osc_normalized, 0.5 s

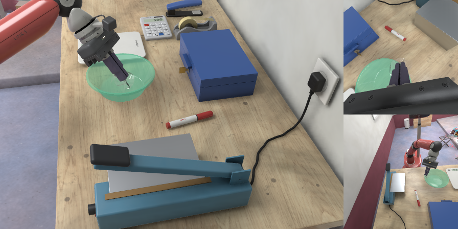R 676 138 898, 50 -30 -82, -50 -86 1, 2. Camera 639 -589 1443, 17 70 -69, 98 -21 2

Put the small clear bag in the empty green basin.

[-0.002, 0.492, -0.296, 0.054, 0.098, 0.196, 0.99]
